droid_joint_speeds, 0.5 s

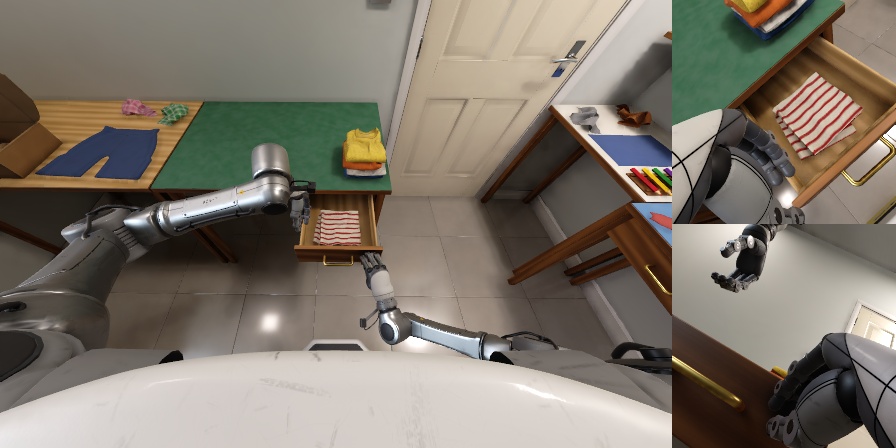R joints 8 32 -71 75 -109 -68 145, 457 -101 732, 88 24 -42, 41 11 91, 5, tips 17 40 134, 25 62 135, 7 61 135, -11 61 131. L joints 44 43 -58 126 51 -93 72, 496 105 903, -43 0 -90, -89 16 42, 31, tips 15 -27 134, 25 -74 135, 7 -74 135, -11 -74 132. Torso joints 772. Base. Head 0 56. Camera 125 0 1459, 56 0 -83, 0 -100 0

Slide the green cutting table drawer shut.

[0.14, -0.05, 0.04, -0.14, 0.05, 0.08, 0.09, 0.95, 0.000, 0.000, 0.000, 0.000, 0.000, 0.000, 0.000, 0.000, 0.000, 0.000, 0.002, -0.001, 0.00, 0.00, 0.00, 0.00, 0.00, 0.00, 0.00, 0.70, 0.000, 0.000, 0.000, 0.000, 0.000, 0.000, 0.000, 0.000, 0.000, 0.000, 0.000, 0.000, 0.000, 0.000, 0.000, 0.000, 0.00, 0.00]
